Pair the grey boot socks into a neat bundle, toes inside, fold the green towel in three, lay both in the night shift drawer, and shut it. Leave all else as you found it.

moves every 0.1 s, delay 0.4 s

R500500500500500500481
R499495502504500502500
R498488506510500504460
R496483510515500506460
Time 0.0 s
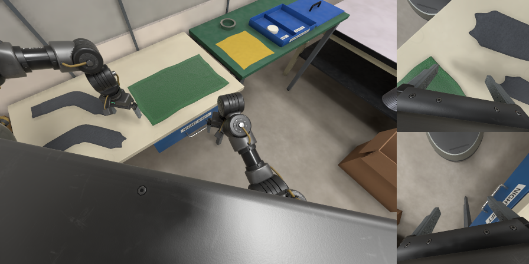C563 R524666332500600500402500520110e552634263 L417655351500600500402500520110e371560322 E511563

R495479512518500507460
R495478512518500507469
R496479511517500507500
R497485508512500505500
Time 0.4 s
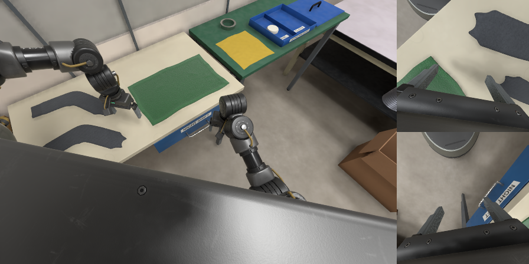C563 R524662334496600509402495520086e553634262 L417655351500600500402500520110e371560322 E511563

hold
hold
hold
hold
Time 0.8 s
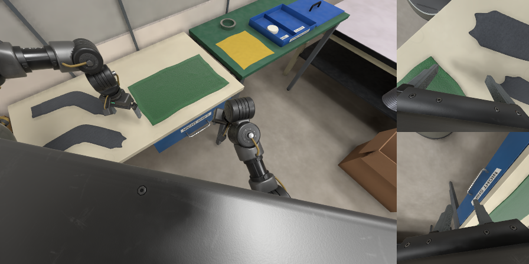C563 R522654339487594532403481517048e554637256 L417655351500600500402500520110e371560322 E511563

hold
R500499501
R497495504503498499500
R492488511507495497500
R486480518511492495500
R479471524515489494500
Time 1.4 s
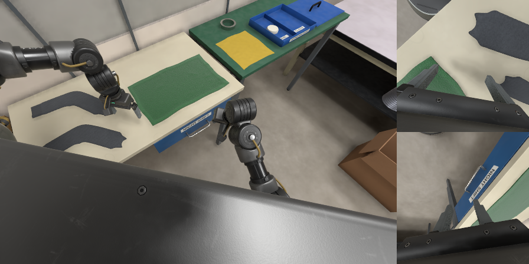C563 R521653339486593535404479516048e554637255 L417655351500600500402500520110e371560322 E511563

R472465526518486493500e510489527
R464460526522483491500e512486532
R456458521524479490500e514482536
R450458514525475489500
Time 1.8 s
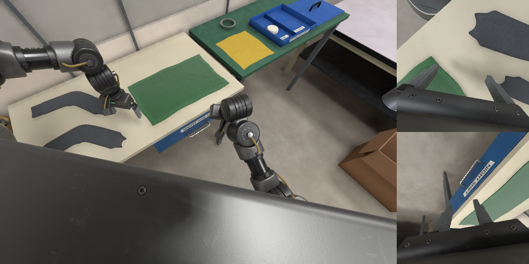C563 R517647345488589544402483506048e556636259 L417655351500600500402500520110e371560322 E511563

R446463506524471488500
R447475496522468487500e519469540
R452489485519466485500e521465540
R463506477516465482500e523459540
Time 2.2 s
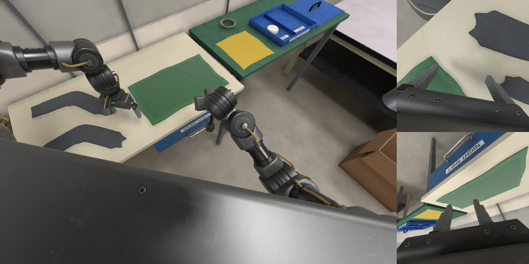C563 R502631354484573566403499478048e561630272 L417655351500600500402500520110e371560322 E511563

R477522472510465480500e523457537
R489533468504466481500e521453534
R501539464497468482500e518448532
R514543461489471483500e515446529
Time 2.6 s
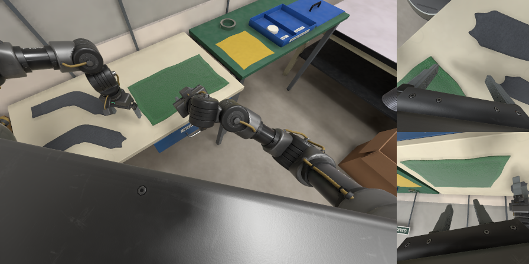C563 R481622352466557575424530442048e570616291 L417655351500600500402500520110e371560322 E511563

R529543461483476482500e512445526
R545541464479482481500e510445522
R560535469478488478500e507447518
R570527475479494477500e507449514
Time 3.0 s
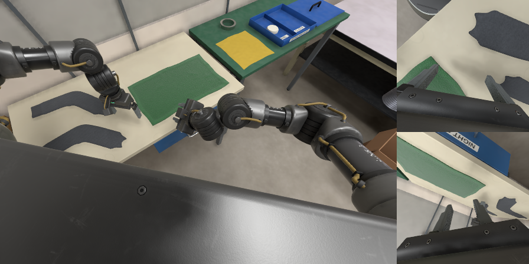C563 R478636338450565557468547418048e579597305 L417655351500600500402500520110e371560322 E511563

R573518480481499477500e505452511
R571510484484502478500e504458508
R565504487486504480500e503465505
R554499491489505483500e502473503
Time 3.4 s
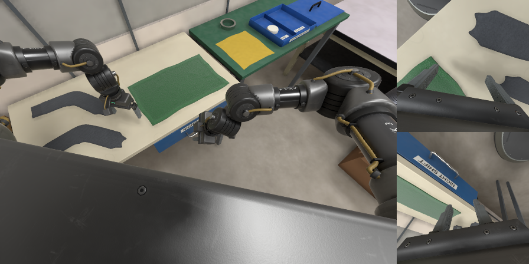C563 R498651325462589525499527404048e583575314 L417655351500600500402500520110e371560322 E511563

R540497494492505488500e499479502
R526498496495503492500
R512498497
R503499499499501498500
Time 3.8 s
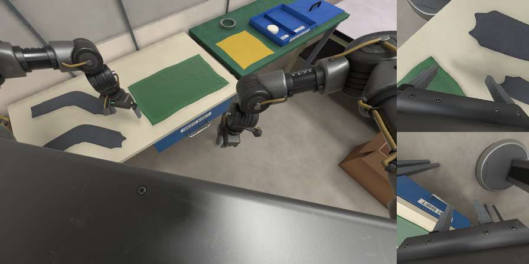C563 R525655319490599506500506400048e586558317 L417655351500600500402500520110e371560322 E511563

hold
R500500500
hold
L501499500500503500496
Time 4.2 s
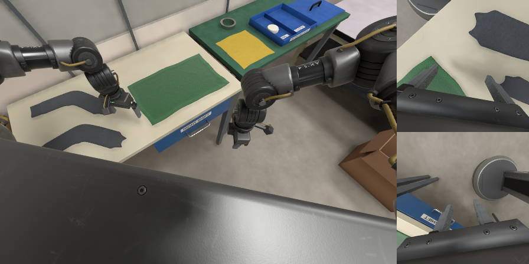C563 R535653317499600500496500400048e587552317 L417654351500600500402500520110e371560322 E511563

L505496501501512500500
L510493504502523499491
L517492508502533499500
L523493511503538499494e515493513
L529494513503540500500
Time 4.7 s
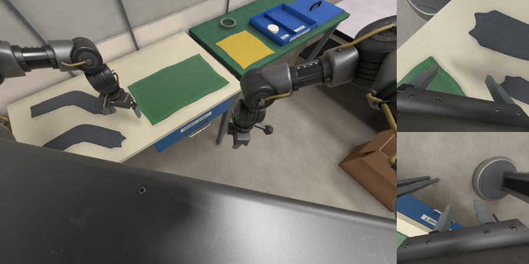C563 R535653317500600500495500400048e586552318 L417654351500600500402500521110e371560322 E511563

L532496514504541500494
L534498515504540500500
L535497516504540500495
L537497516504541501500
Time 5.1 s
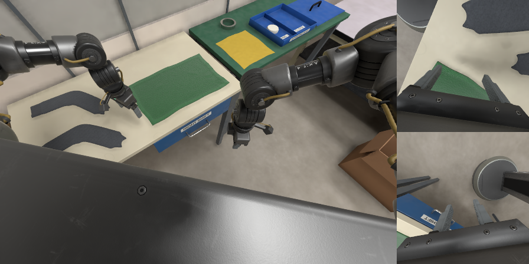C563 R535654317500600500495500400048e586552318 L423652354502600502420500559095e375558325 E511563

L537498517505541501494e530494518
L538499517505540502500
L538500517505540502495
L538500517505541502500
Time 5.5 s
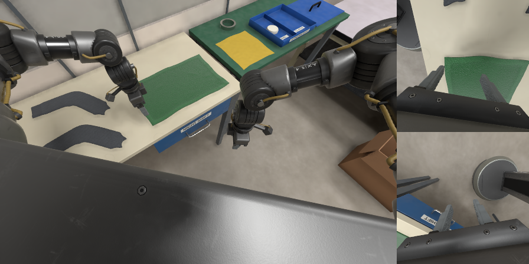C563 R535654317500600500495500400048e586552318 L437651360504600506465496594084e384558332 E511563

L537500517506540502494
L538500517506540503500
L538501517506540503495
L538501517507541504500e539493510
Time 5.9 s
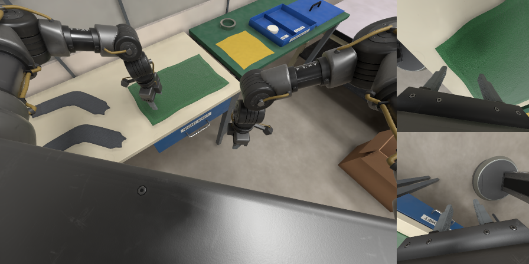C563 R535654317500600500495500400048e586552318 L453651367506599509522490597073e397556339 E511563

L537501517507540504494
L536501516507540504500
L535501515507539504494
L534501515508540505500
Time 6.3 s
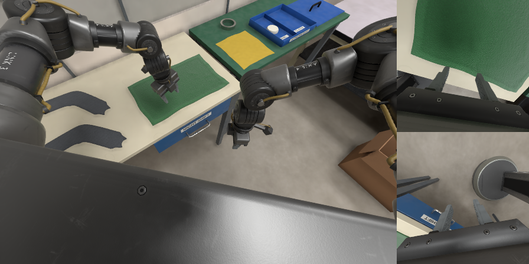C563 R535654317500600500495500400048e586552318 L468651374509599512572485568062e412555344 E511563

L531502514508539505495
L528503512508538506500
L523503510507536505497
L516503508507531505500e520495499
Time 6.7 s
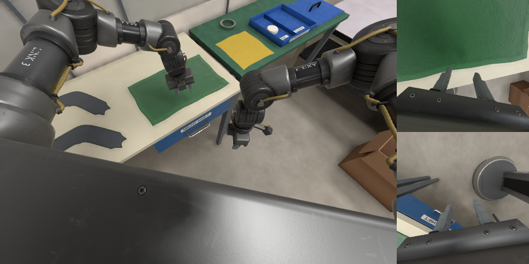C563 R535655317500600500495500400048e586553318 L483652381512598516598486517050e427553346 E511563

L509502505505524504500e513495499
L504501502503514502500e507496500
hold
L500500499
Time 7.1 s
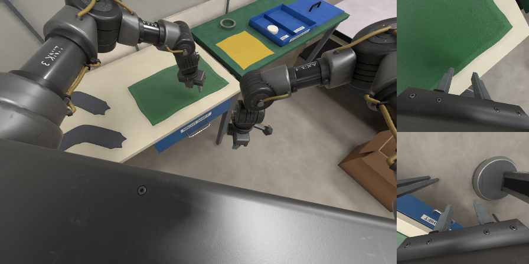C563 R535655317500600500495500400048e586553318 L495653386514597519592495462042e440552347 E511563

hold
hold
E492491
E474471
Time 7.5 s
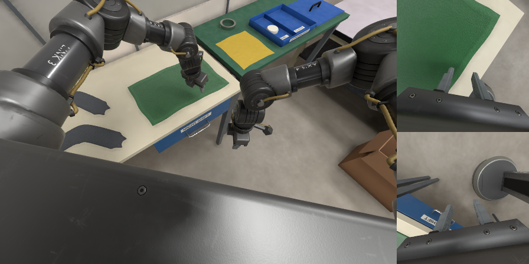C563 R535654317500600500495500400048e586552318 L497654388515597521581500442042e444550346 E511563

E457451
E454447
E467462
hold
hold
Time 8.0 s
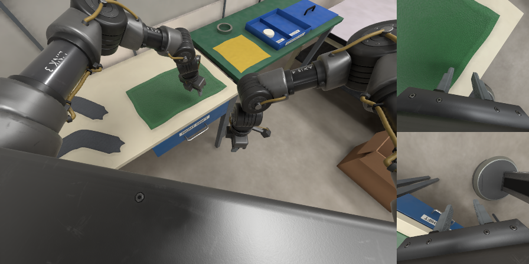C561 R532655318500600500499500400048e583553320 L492654387514597521583500445042e440551344 E509561

hold
hold
hold
hold
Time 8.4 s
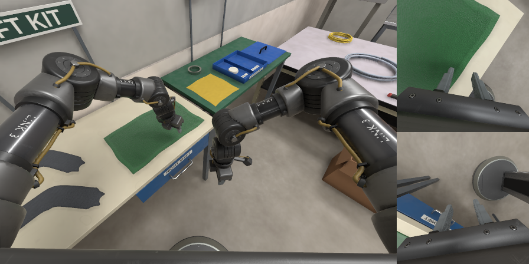C550 R518658320500600500515500401048e568556330 L468658381511597523591500459042e423554330 E500550

B500500501
B500500509
B500500523
L498500500 B500500538
R497500500500499500500 B500500550
L496500499 B500500561
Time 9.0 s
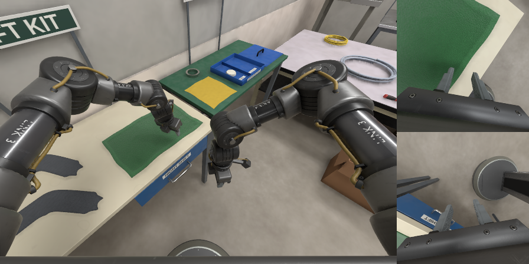C550 R517658320500600500515500401048e567556330 L467658381510597524591500460042e423555330 E500550

B500500568
R499499499 B500500572
B500500572
B500500569
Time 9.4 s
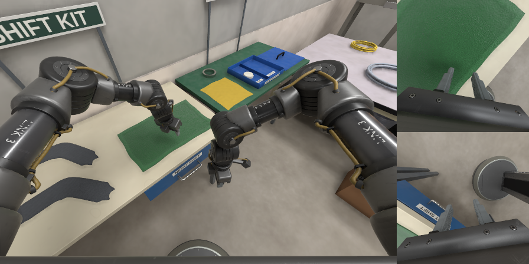C550 R517659320500600500516500401048e570556328 L466658381510597523592500460042e425555331 E500550

B500500563
B500500553
B500500542
R502500500 L502499500 B500500527
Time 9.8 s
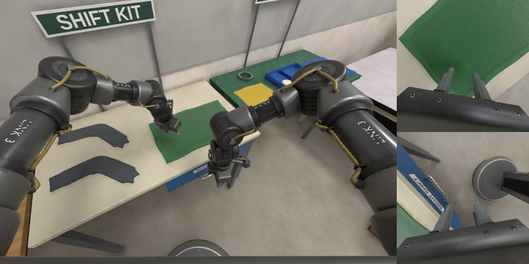C550 R517658320500600500516500401048e570556328 L466658381510597523591500460042e425554332 E500550

B500500513
R503500500 L503500500 B504500507
L503500500 B512500513
B523501525
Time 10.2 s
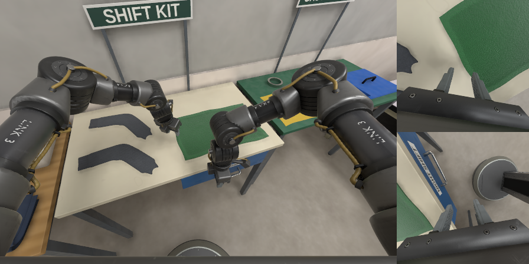C550 R517658320500600500516500401048e569556329 L467658381511597524591500460042e424554331 E500550

L497502503 B533501537
R496502503 B542502546
L497503503 B548502554
B554503562
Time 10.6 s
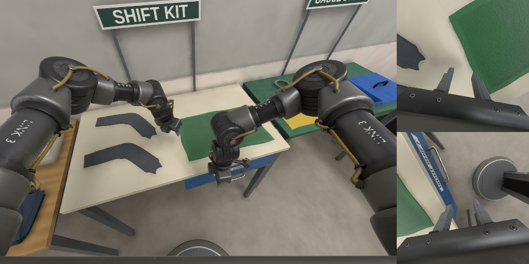C550 R517658320500600501516501401048e568557330 L467657381510597524591500460042e422555331 E500550

R500499499 B560504568
L498500500 B562504570
B563504570
B563504571
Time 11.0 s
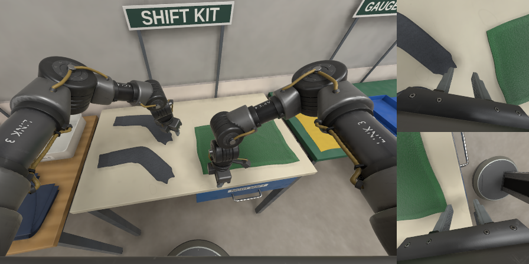C550 R517659319500600500516500401048e570556325 L467658381510597524592500460042e425554328 E500550

B561504569
B557504565
B551503558
B545503550
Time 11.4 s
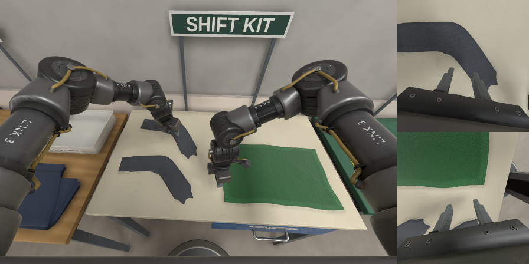C550 R517659319500600500516500401048e570556324 L466658381510597523592500460042e425554328 E500550

L501499499 B537502540
B527501528
L502498498 B516501517
R502499497 L503497497 B506501508
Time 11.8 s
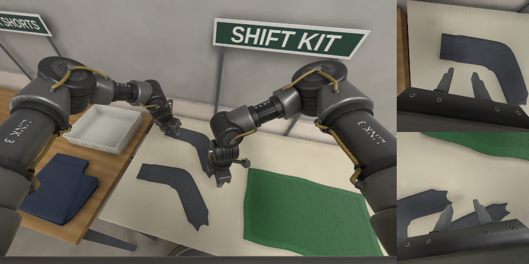C550 R517658319500600500516500401048e570556326 L466658381511597523591500460042e424554328 E500550

L503497496
hold
hold
R500500501
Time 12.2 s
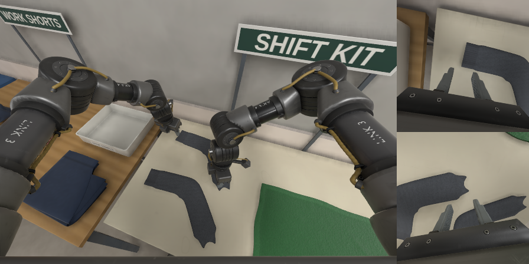C550 R517659319500600500516500401048e568556328 L467658380511597523591500460042e423554328 E500550

hold
hold
hold
hold
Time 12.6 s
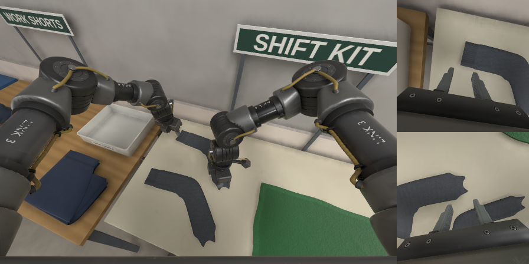C550 R517658320500600500516500401048e567557330 L467658381510597524591500460042e422555330 E500550

hold
hold
R506510501500501500500 L504510508502500499500 B500500500
R512521500 L508519516503500499500
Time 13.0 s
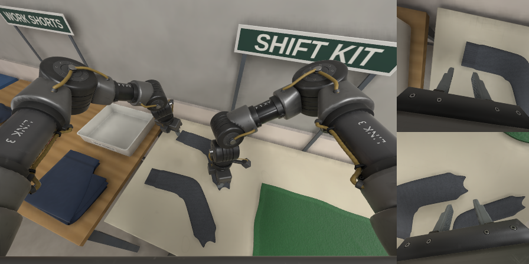C550 R517658319500600500516500401048e567556330 L467658381510597524591500460042e422555330 E500550

R516529500500501500500 L511527521503501499500e519534498
R516530501500501500500 L511528523503501499500
R513528501500501500500 L509528518502500499500
R508524500 L506525513
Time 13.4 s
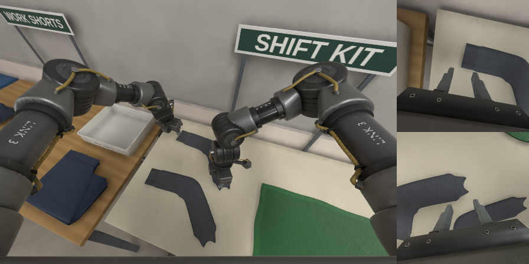C550 R519661320500600500516500401048e569557330 L468660383511596525592500460042e424556330 E500550

R504519500 L503520507
R502514500500500500492 L502515504501500500493
R500508502 L502508501
R500505503500500500487 L503504499501500500487
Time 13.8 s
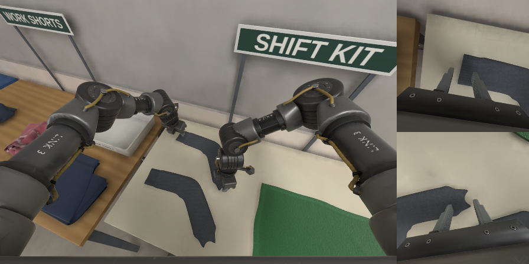C550 R524673320500600500514500401048e573567328 L472672391513595527591500459042e432569328 E500550

R499504505 L503505498500500500500
R499504505499500500490 L503504499499500500492
R499504506 L504504498
R500504505498500500491 L503504498500500501493
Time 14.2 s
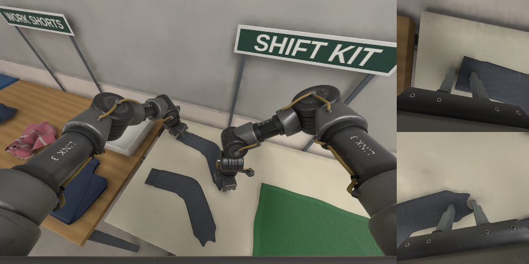C550 R525677321500600501514501401033e574571328 L473676393513595528591500459029e438576328 E500550

R500504506 L505504498
R500504505499500499495 L504504498500500501495
R500505506e495499501 L505504498
R500505505499500500495 L503505498
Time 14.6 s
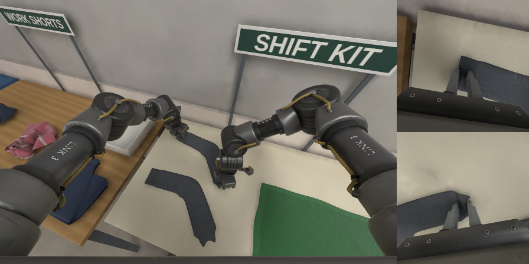C550 R525677323500600501514501401015e574571328 L475676392513595528591499459013e439576328 E500550

R500505505 L503504498499500500500
R500505503
hold
hold
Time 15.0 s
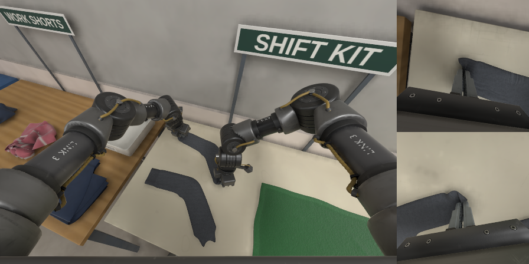C550 R524676325500600500514500401003e573570329 L476676392513595529591500459005e440576328 E500550

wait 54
R500502502 L501502500
R500490506 L505490498
R499474511 L509474495
R497459514 L513458490
R495451513 L516451482
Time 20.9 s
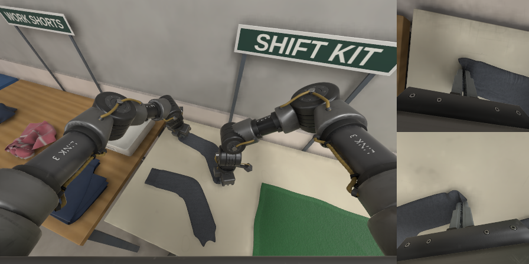C550 R524676326500600500514500401002e573569329 L477676391513595529591500459005e440576328 E500550

R492451509e497462503 L516451474
R490456503500498499500e493464502 L514456467500499500500
R487465488500496500500 L506465459500497500500
R486474474500494500500 L498476452499495500500
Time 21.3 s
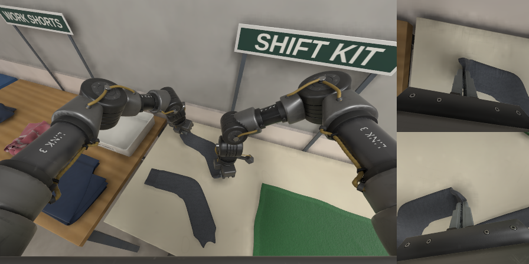C550 R523665329500600500514500401002e574562328 L481664387513595528591500459004e436567328 E500550

R489484472500494500500 L490485446499494500500
R491491476500495500500 L486490444499493500500e480487498
R489496470500495500500 L483494444499493500500
R485497460499494500500e472498500 L481498445499493500500
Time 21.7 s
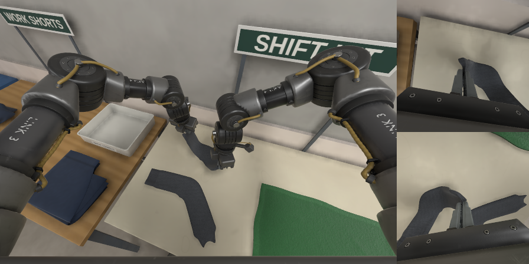C550 R519648328500600500518500402002e572549330 L485648373512595529592500462004e429553330 E500550

R479502453499493499500 L476505448500494500500
R475508452500494500500 L470511452500496500500
R474518453 L464520460499498500500
R476526456499499502500 L460528469
